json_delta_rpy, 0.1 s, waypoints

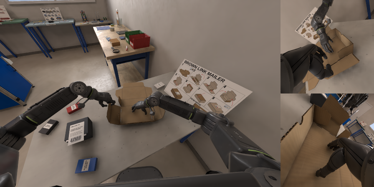R 491 -25 13, 2 2 -100, 31 95 2, 81, tips 13 -7 103, 18 90 104, 3 89 105, -10 89 102, -23 88 86. L 485 165 121, 2 -9 -100, -14 99 -9, 10, tips 14 -24 89, 14 -57 92, 6 -37 58, -8 -34 50, -18 -34 46. Base. Camera 130 -4 609, 68 -5 -74, -7 -100 0

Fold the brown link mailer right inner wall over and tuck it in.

{"right": {"position": {"x": -1.7, "y": -3.4, "z": -9.9}, "rotation": {"roll": -1.9, "pitch": 1.2, "yaw": -0.1}, "grip": 0.86, "thumb": {"thumb_x": 0.0, "thumb_y": 1.4, "thumb_z": 0.1}, "index": {"index_x": -0.5, "index_y": 0.2, "index_z": 0.0}, "middle": {"middle_x": 0.1, "middle_y": -14.4, "middle_z": 2.1}, "ring": {"ring_x": 0.0, "ring_y": 0.1, "ring_z": 0.0}, "little": {"little_x": 0.1, "little_y": 0.2, "little_z": 0.3}}, "left": {"position": {"x": 1.0, "y": -1.1, "z": 11.4}, "rotation": {"roll": 0.0, "pitch": 0.2, "yaw": 0.0}, "grip": 0.18, "thumb": {"thumb_x": -0.1, "thumb_y": 3.4, "thumb_z": 0.7}, "index": {"index_x": 0.4, "index_y": -1.3, "index_z": -0.2}, "middle": {"middle_x": 0.0, "middle_y": 0.2, "middle_z": 3.5}, "ring": {"ring_x": 0.0, "ring_y": 0.1, "ring_z": 4.2}, "little": {"little_x": 1.0, "little_y": 1.0, "little_z": 3.0}}}
